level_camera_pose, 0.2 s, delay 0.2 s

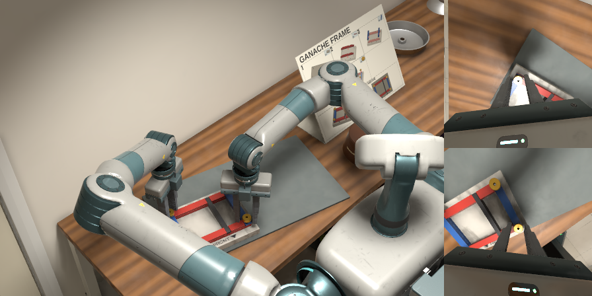R 22 1349 1070, 0 100 0, 99 0 -14, 35. L -192 1348 1094, 0 100 0, 40 0 91, 35. Base. Camera 1413, -2 71 70, 100 3 0
R506837517500600500599500486035 L452837524500600500540500591035 B500500500

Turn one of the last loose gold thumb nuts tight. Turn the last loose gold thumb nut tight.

R506837517500600500558500581035 L452837524500600500443500582035
